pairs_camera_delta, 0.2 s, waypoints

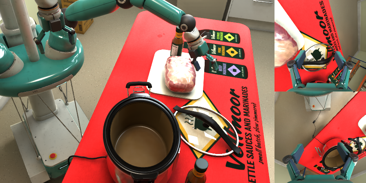R -278 -153 942, -3 71 71, 85 -36 40, 96. L 313 -100 1215, 47 77 44, 62 7 -78, 85. Camera 970, 3 -71 -70

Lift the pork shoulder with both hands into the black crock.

R: position x=+0 y=+0 z=+0 | L: position x=+6 y=-21 z=+28 rotation rx=+11.2 ry=+9.8 rz=+8.3 grip=+3
